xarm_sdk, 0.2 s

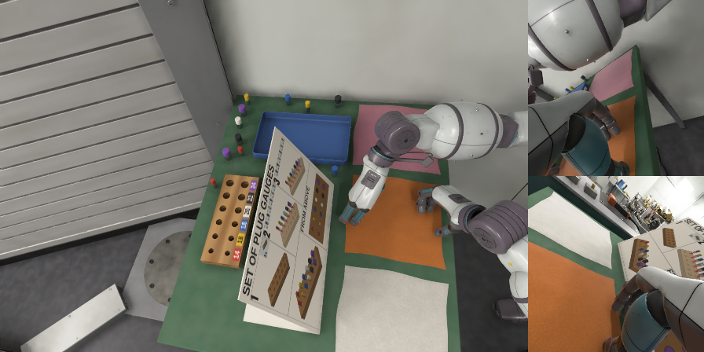R 765 -248 25, 16 -7 -98, 61 79 4, 48, tips 21 24 153, 30 92 155, 6 92 154. L 573 -199 26, 17 -1 -98, -19 98 -4, 48, tips 22 -24 153, 30 -92 155, 6 -92 154. Base. Camera 911 193 945, 10 -53 -84, -99 3 -14
right.set_servo_cartesian([765.3, -248.4, 25.2, 177.6, 9.8, 141.9])
right.set_gripper_position(343)
right.move_thumb(21.5, 23.8, 153.1)
right.move_index(29.7, 92.2, 154.8)
right.move_middle(5.9, 92.2, 154.5)
left.set_servo_cartesian([573.0, -199.4, 26.1, -177.5, 9.8, -168.6])
left.set_gripper_position(342)
left.move_thumb(21.6, -24.0, 153.4)
left.move_index(29.7, -92.1, 154.6)
left.move_middle(5.9, -92.4, 154.3)
base.move(0.0, 0.0, 0.0)

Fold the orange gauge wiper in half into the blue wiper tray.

right.set_servo_cartesian([765.3, -248.4, 23.2, 177.6, 9.8, 141.9])
right.set_gripper_position(341)
right.move_thumb(21.5, 24.0, 153.1)
right.move_index(29.7, 91.8, 154.9)
left.set_servo_cartesian([573.8, -198.7, 24.1, -177.6, 9.8, -168.6])
left.move_thumb(21.7, -23.7, 153.4)
left.move_index(29.7, -92.0, 153.8)
left.move_middle(6.0, -92.8, 154.3)
base.move(-0.1, 0.1, 0.0)
